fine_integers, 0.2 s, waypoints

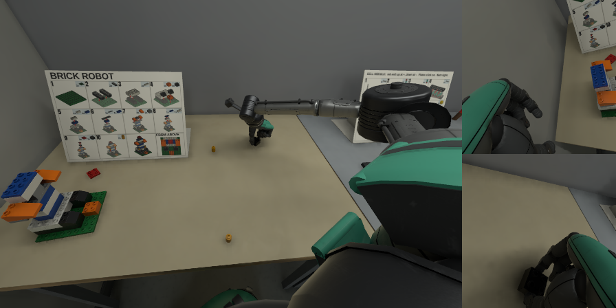R 512 -481 18, 0 0 -100, 24 -97 0, 15, tips 15 25 124, 16 66 125, 6 43 73, -10 40 64, -22 39 59. L 435 308 297, -1 -1 -100, -100 -8 1, 21, tips 15 -21 124, 15 -72 125, 7 -43 74, -10 -40 66, -22 -39 60. Base. Head -34 40. Camera 108 -48 488, 57 -43 -69, -56 -82 5
51228,-48068,1795,-31179,-3726,-14,1519,1512,2475,12417,1558,6643,12523,638,4346,7252,-967,4030,6447,-2154,3944,5856,43535,30756,29675,23035,-21219,-33,2111,1469,-2147,12447,1472,-7212,12531,666,-4304,7432,-995,-4001,6570,-2163,-3934,5999,0,0,0,-6008,6966

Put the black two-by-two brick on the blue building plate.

51219,-48058,1773,-31178,-3729,-13,19,1712,4877,11667,1857,4502,11775,638,4343,6964,-967,4028,6158,-2045,3981,5559,43552,30777,29689,23034,-21219,-35,2148,1458,-2159,12447,1466,-7187,12526,662,-4316,7455,-1000,-3999,6532,-2141,-3944,6002,-5,-3,0,-5987,6968
